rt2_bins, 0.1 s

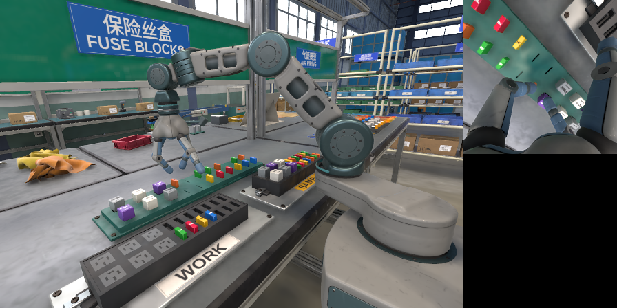R 622 125 100, -1 0 -100, 5 100 0, 24, tips 0 -22 157, 124 0 138, 0 21 157, -124 0 138. Base. Camera 69 504 326, 62 -73 -29, -77 -64 -4

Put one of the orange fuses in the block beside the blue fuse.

0 133 127 120 128 128 128 216 128 128 128 128 128 128 128 128 128 128 128 128 128 128 128
